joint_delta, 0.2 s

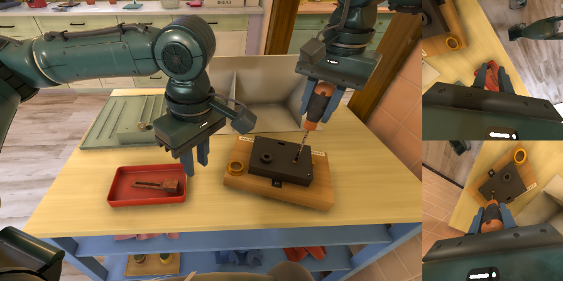R joints 123 14 -115 77 -55 84 76, 500 -56 231, 0 0 -100, 37 93 0, 33. L joints 97 44 -80 127 102 -98 -31, 338 140 172, 1 0 -100, -91 41 -1, 25. Torso joints 366. Base. Head 19 42. Camera 108 28 460, 70 25 -67, 33 -94 0

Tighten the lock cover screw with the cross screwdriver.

R472516544503464524250467 B500500500 E499500
